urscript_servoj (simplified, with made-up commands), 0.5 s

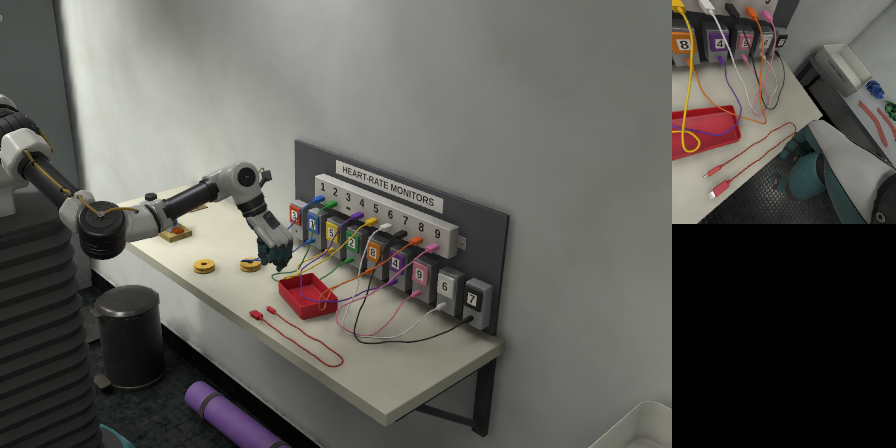R joints 11 63 91 41 -88 65, 412 -611 1050, -5 20 -98, 42 -89 -20, 13, tips 15 27 124, 15 66 125, 7 44 74, -10 40 66, -21 39 60. Torso joints 444. Base. Camera -497 -1840 1829, 61 68 -41, 74 -67 1
servoj([0.1878, 1.1042, 1.5840, 0.7127, -1.5372, 1.1268])
rq_move(222)
set_thumb([0.015, 0.027, 0.124])
set_index([0.015, 0.066, 0.125])
set_middle([0.007, 0.044, 0.074])
set_ring([-0.010, 0.040, 0.066])
set_little([-0.021, 0.039, 0.060])
set_torso([0.444])
set_base([0.000, 0.000, 0.0000])

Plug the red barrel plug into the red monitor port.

servoj([0.1466, 1.1643, 1.4888, 1.0386, -1.3399, 0.7427])
set_index([0.015, 0.067, 0.125])
